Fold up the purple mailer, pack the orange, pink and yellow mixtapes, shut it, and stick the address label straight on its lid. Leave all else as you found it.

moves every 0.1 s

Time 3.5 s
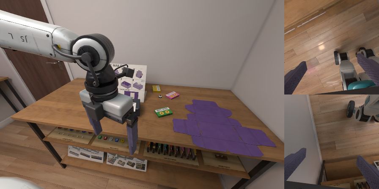C532 R613590229500600500412500548128e616530154 L479579305500600500588500453128e405496300 E528532

hold
hold
L499499503500499499500
L499498507501497498500
L498496511501495497500
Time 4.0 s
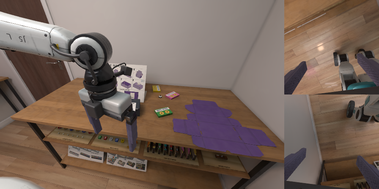C532 R613590229500600500412500548128e616530154 L478578307502600501589498455128e404497300 E528532

L496495514501493496500e489504493
L495494518502491495500e486504490
L494493522502490494500e483508491
L491493525502488494500e481513491
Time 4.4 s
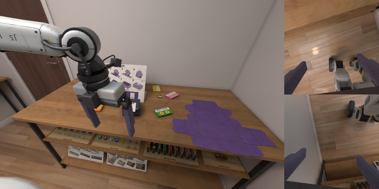C532 R613590229500600500412500548128e616530154 L476575316510599503594491468128e397500297 E528532

L489493527502487493500e479516490
L488493528502486491500e478520490
L487494529501485490500e477523490
L486497530500485489500e479527491
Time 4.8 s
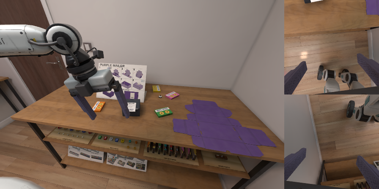C532 R613590229500600500412500548128e616530154 L470573328523597508597478489128e388509292 E528532

L486500530499486489500e480531493
L487504529498486489500e483534496
L490508528497487489500e487536499
L494512526497488489500e491540502
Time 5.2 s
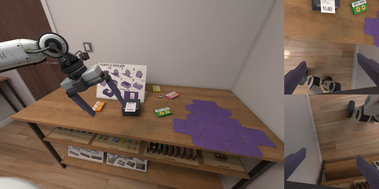C532 R613590229500600500412500548128e616530154 L466575341539592511591460510128e380524290 E528532

L500516524496489489500e495543506
L507519522495491489500e501541511
L514522519494494490500e506541515
L522524516494496492500e513541519
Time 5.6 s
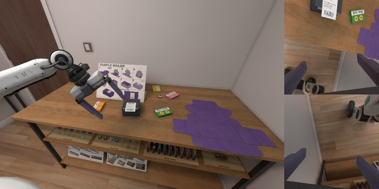C532 R613590229500600500412500548128e616531154 L470584350552585508582448524128e380544295 E528532

L531524514494499493500e519534523
L539523511495501495500e526530527
L545521508496503497500e531525529
L549519505498505499500e535517530
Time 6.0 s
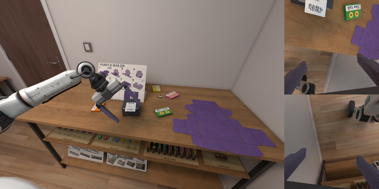C532 R613590229500600500412500548128e616530154 L488593354557582499579445526128e391557306 E528532

L551516503500506501500e537510529
L551513500501507503500e541503529
L550510499503508505500e543497528
L547507499506508507500e543491525
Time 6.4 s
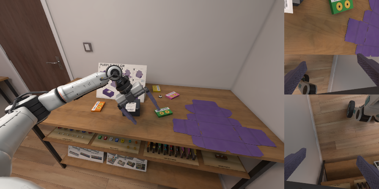C532 R613590229500600500412500548128e616530154 L510599354552586495585450515128e410559319 E528532

L543504500508507508500e543485522
L539501501509507509500e543480519
L534499503511507510500e540477515
L529496506512506510500e537474511
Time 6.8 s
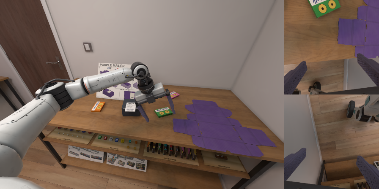C532 R613590228500600500412500548128e616530154 L526599355538592503593462498128e429551328 E528532

L524494509513504509500e535472508
Re500500501 L520492511514504509500e531472504
L516489512514503509500e530473502
L512487513513502508500e527474500
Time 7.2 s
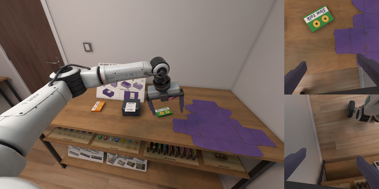C532 R613590229500600500412500548128e616530154 L534596360525595520597477487128e443539330 E528532

L510487514512502507500e523475498
L508487513511502506500e519478497
L506487512510501506500e515481496
L504489510509500505500e512485496
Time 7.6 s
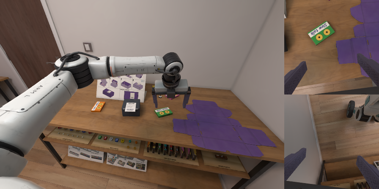C532 R613590229500600500412500548128e616530154 L537591365517593533598488483128e452529329 E528532

L503491508507500503500e509489497
L501493506505500502500e505492498
L501496503
L500499501
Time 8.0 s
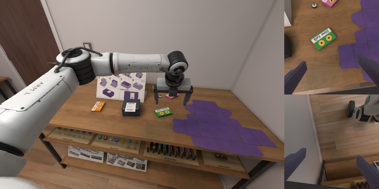C532 R613590229500600500412500548128e616530154 L538588368514590540598493482128e455526328 E528532

hold
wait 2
R500500501
R501501504501502501500
R502502511503506503500e504508504
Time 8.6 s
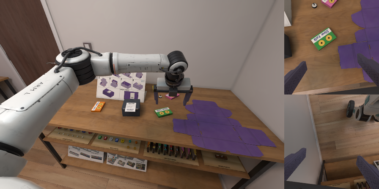C532 R613590229500600500412500548128e616531154 L538588368514590540598493482128e455526328 E528532

R502502518505510505500e506513507
R503503525506513506500e509517511
R504504532507516508500e511519515
R505504539508519511500e512520520
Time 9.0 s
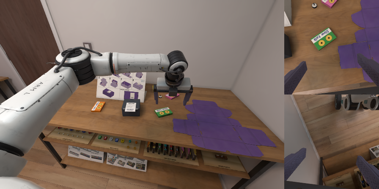C532 R614592240491599510424487564128e620538159 L538587368514590540598493482128e455526328 E528532

R504505545507521513500
R503505551506523514500
R502506556505525515500e512523535
R500506560503526517500e510518539
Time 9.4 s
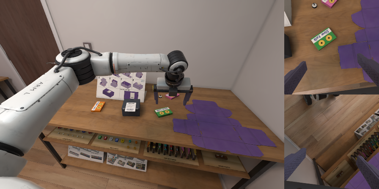C532 R616594262475594524456467583128e625549173 L538587368514590540598493482128e454526328 E528532

R498505564502527517500e508517544
R495506566499527518500e505517548
R492506568497527517500e502514552
R489505568495526516500e499507554
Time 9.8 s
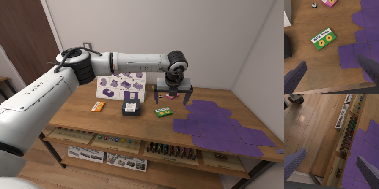C532 R613597290463586534502464593128e628556195 L538587368514590540598493482128e454526328 E528532

R485503567494525515500e495504555
R483502566493524513500e491500554
R481501563492523511500e488493553
R481499558492523509500e486489549
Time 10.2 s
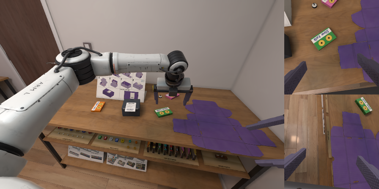C532 R606598319458582538541480589128e624556220 L538587368514590540598493482128e455526328 E528532

R482497553493522507500e484488545
R483496548493520505500e481487541
R484495543494518504500e480487537
R486494538496516502500e481487531
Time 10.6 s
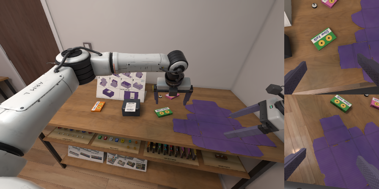C532 R598597340462583540567496574128e615550239 L538587368514590540598493482128e455526328 E528532

R489493532497515501500e483487525
R491492526498513501500e485489521
R493494520498510500500e487490514
R495496514499507500500
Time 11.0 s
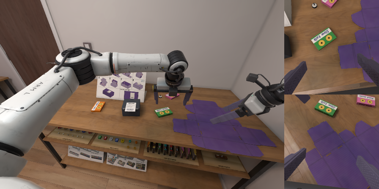C532 R594594352468585543580500560128e608545248 L538587368514590540598493482128e455526328 E528532

R497497508500504500500
R499498504
R500499501
hold
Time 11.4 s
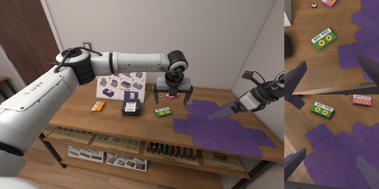C532 R593593354470585544582500557128e607544250 L538587368514590540598493482128e455526328 E528532

hold
B502500500
B509500500
B522500500
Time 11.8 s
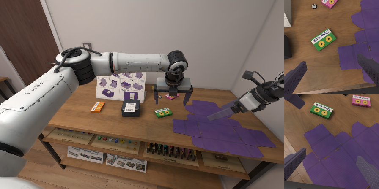C532 R593593354470585544582500557128e607544249 L538587368514590540598493482128e454526328 E528532

B535500500
B547500500
B555500499
B560500499
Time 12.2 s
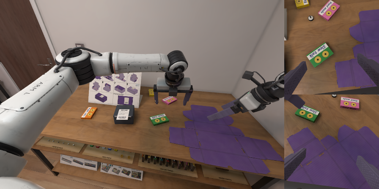C532 R593593354470585544582500557128e605544247 L538587368514590540598493482128e453526325 E528532

B561500500
B560500500
B555500499
B546500499
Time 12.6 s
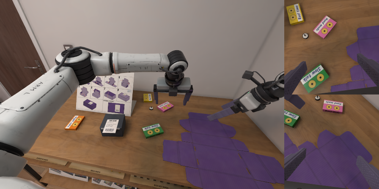C533 R593593354470585544582500557128e605544247 L538588368514591540598493482128e453526325 E528532

B535500500
B523500500
B510500500
hold
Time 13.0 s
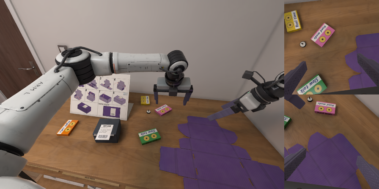C533 R593593354470585543582500557128e607544249 L538588368514591540598493482128e454526328 E528532

hold
hold
hold
hold
